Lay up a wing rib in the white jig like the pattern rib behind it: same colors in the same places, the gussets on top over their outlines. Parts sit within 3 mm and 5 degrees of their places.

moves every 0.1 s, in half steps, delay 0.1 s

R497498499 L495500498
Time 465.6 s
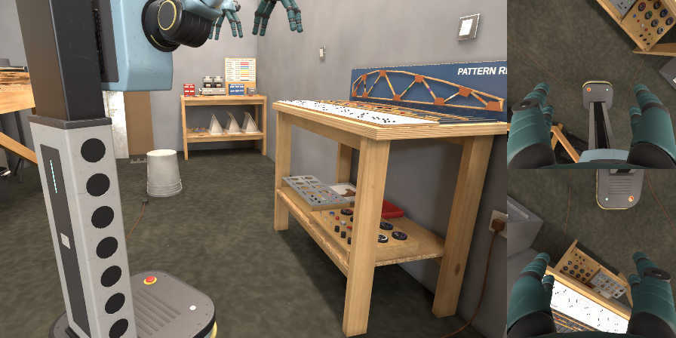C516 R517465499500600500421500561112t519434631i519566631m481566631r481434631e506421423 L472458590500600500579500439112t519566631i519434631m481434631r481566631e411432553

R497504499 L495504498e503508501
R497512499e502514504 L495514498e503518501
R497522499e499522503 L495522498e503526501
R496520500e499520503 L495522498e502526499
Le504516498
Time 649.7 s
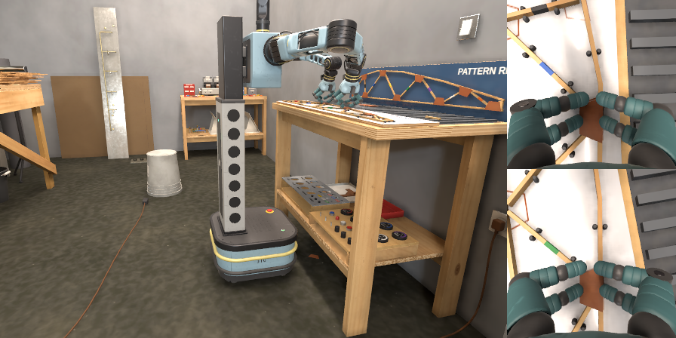C516 R606532619497591541600500507007t519487606i519510605m481518609r481482610e572466531 L596532688492591540598500520007t519513606i519490605m481482610r481518609e562462730

Rt500489503i500513504m500506500r500495499 Lt500511503i500487504m500494500r500506501
R497494499t500490502i500512503m500507501r500493500 L496496502t500510502i500488503m500493500r500507501
R498486501i500508502m500507501r500494501 L498488501i500492502m500494501r500507502
R505478509500504500500m500503501 L506478506500506500500
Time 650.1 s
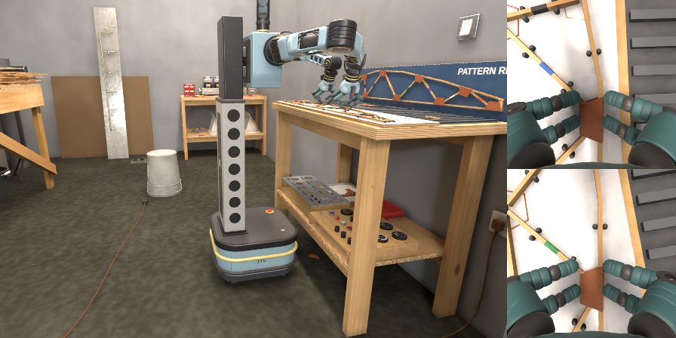C516 R606532619497591541600500507029t519477609i519522609m481523609r481477609e572466531 L596532688492591540598500519029t519523609i519478609m481477609r481523609e562463730

R516472521500512500500 L515472515500514500500m500499500r500501500
R537476539500526500500 L534474530500528500500
R557480556500540500500 L553482544500544500500
R575488573500554500500e560470570 L571490557500558500500
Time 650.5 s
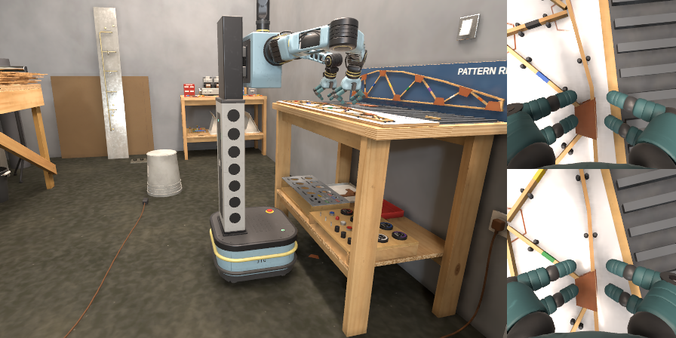C516 R610528623500591541600500499033t519475609i519525609m481525610r481475609e574465533 L600528691496591541600500510033t519525609i519476609m481475609r481525609e561461731

R589494586502562499500 L584494564502568499500
R595496592501568497500 L590496567501574497500
R597498593501570497500 L593498568501576497500
R597496593503572496500 L591498569501576497500
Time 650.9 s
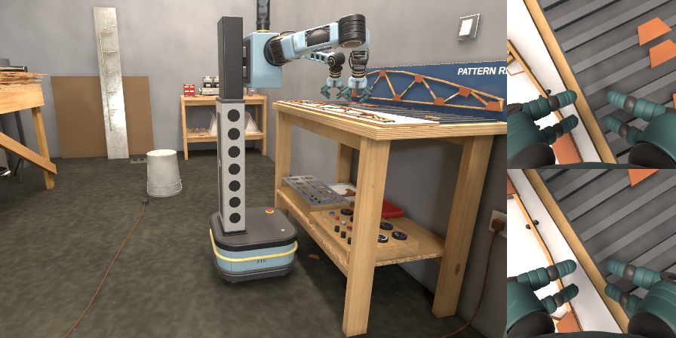C516 R625527636513592538593501464033t519475609i519525609m481525610r481475609e585460546 L614527701511591539596501472033t519525609i519475609m481475609r481525609e559460734

R596496591503572496500 L590498567501576497500
R596498591502570495500 L592498566501576497500
R595498590502570495500 L591500565500576496500
R595502588502570495500 L590502563500576496500e491514516
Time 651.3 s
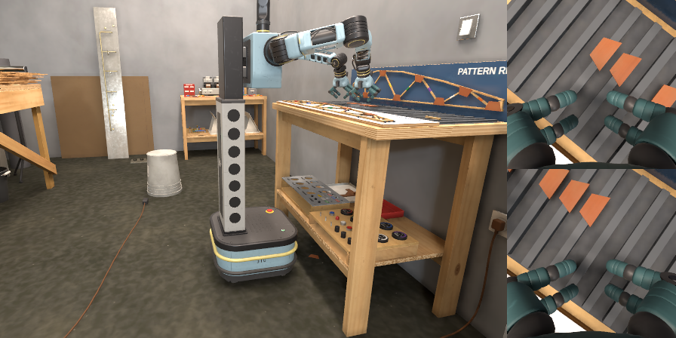C516 R642527651528591530572501431033t519475609i519525609m481525610r481475609e594458565 L630527712526592531575501434033t519525609i519475609m481475609r481525609e556461739

R594502586500570496500 L587504560502576495500
R585506579500566496500 L580504557502572495500
R573506570500558496500 L571506548500564496500
R555504552502546495500 L554506537500548496500
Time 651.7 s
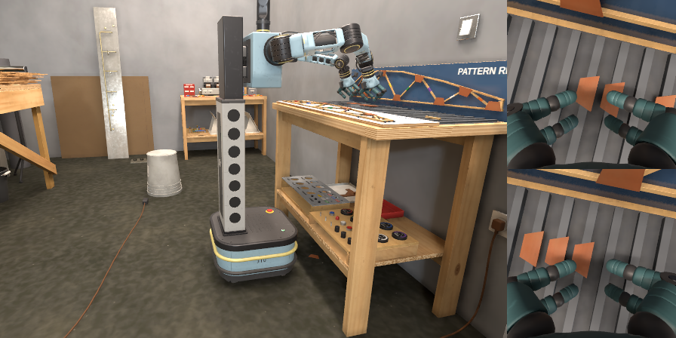C516 R658528665537592516540500408033t519475609i519525609m481525610r481475609e597461590 L645528721537591518541501409033t519525609i519475609m481475609r481525609e555464741

R535502536502532495500 L536504524500534496500
R518502517 L517502511
L506498503
hold
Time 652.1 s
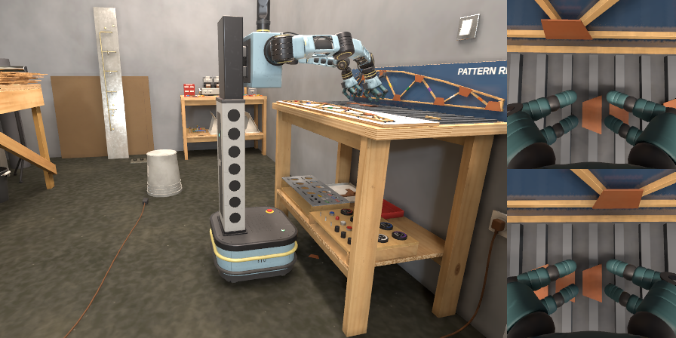C516 R664529671540591510524500403033t519475609i519525609m481525610r481475609e594466606 L651529726541591510524500403033t519525609i519475609m481475609r481525609e555467741

hold
hold
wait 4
R497498495 L497498495
R496496493 L499498494
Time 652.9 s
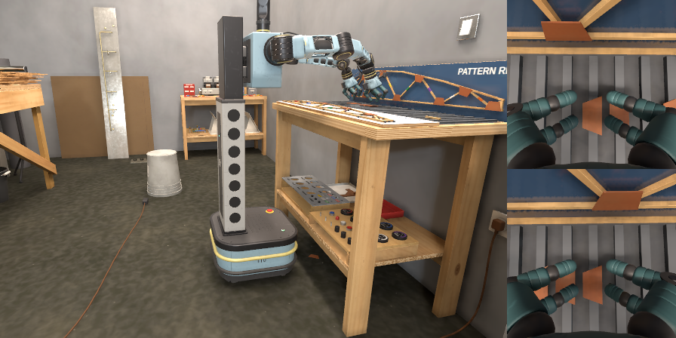C516 R665529671541591510523500403033t519475609i519525609m481525610r481475609e593467607 L652529726541591510523500403033t519525609i519475609m481475609r481525609e555467741

hold
R495498496
hold
hold
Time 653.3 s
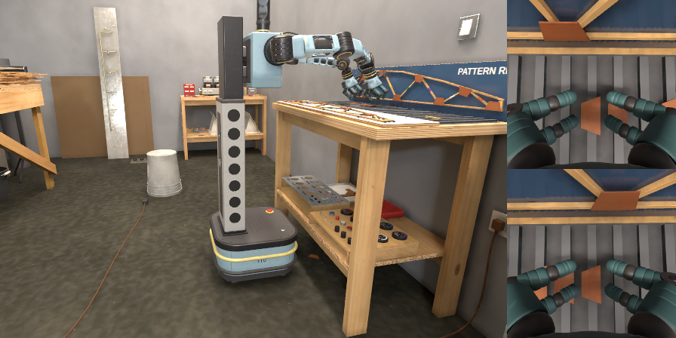C516 R665529671541591510523500403033t519475609i519525609m481525610r481475609e594466606 L652529725541591510523500403033t519525609i519475609m481475609r481525609e556467740

R496510497t500501499i500498499m500498499r500502499 L497508499t500499499i500502499m500502499r500498499
R496520497t500503499i500495498m500496498r500505498 L496518497t500497499i500505498m500505498r500495498
R496526497t500501499i500498499m500499499r500502499 L496526497t500499500i500502500m500502500r500498500
R496526497t500503499i500496498m500496498r500504498 L497524499t500497499i500504498m500504498r500496498
R496520497t500501500i500499500m500499500r500501500 L497520499t500499500i500501500m500501500r500499500
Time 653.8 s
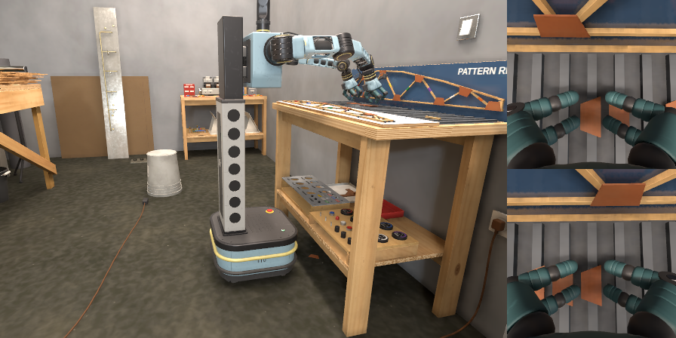C516 R665531671541591510523500403029t519477608i519522608m481522608r481478608e594468607 L652531725541591510523500403028t519523608i519478608m481478608r481522608e556468740

R496516497t500502500i500497499m500496499r500503499 L497514499t500499501i500500501m500500501r500500501
Rt500500501i500501501m500501501r500499501
Li500499501r500501501
hold
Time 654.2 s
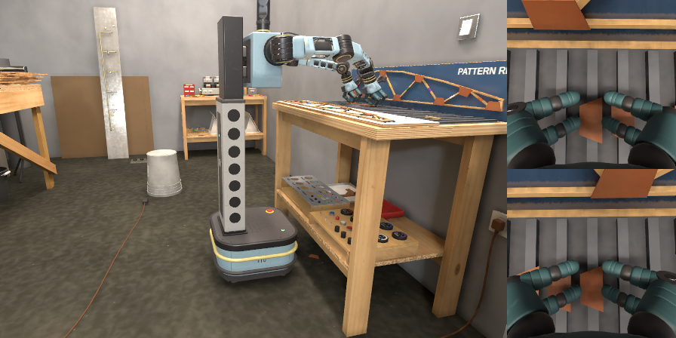C516 R664535671541591510523500403025t519479608i519520608m481520608r481480608e594469607 L652534725541591510523500403027t519522609i519479609m481478609r481521609e556470740

Rr500499501
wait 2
R498500496t500505500i500496500m500495500r500505500 L497500499t500495500i500505500m500505500r500495500
hold
Rt500505500i500496500r500505500 Lt500495500i500505500m500505500r500495500
R496498497t500505500i500496500m500495500r500499500 Lt500495500i500505500m500505500r500495500
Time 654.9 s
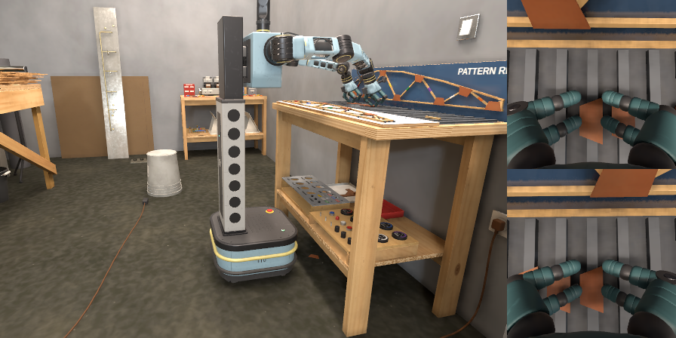C516 R665535671541591510523500403022t519481609i519519609m481519609r481481609e594469607 L652535725541590510523500403021t519518609i519481609m481481609r481519609e556470740

R496498497t500505500i500496500m500498500 L499498498501500502500t500499500i500501500m500501500r500499500
R499496498i500496500m500501500 L499498498t500499499i500502499m500503498r500497498
R499488498t500500499i500499500m500499499r500503499 L499490498t500498498i500504497m500506496r500494496
R498478496501502502500t500501498i500497498m500495497r500508497 L498480496t500497497i500506496m500508495r500492495
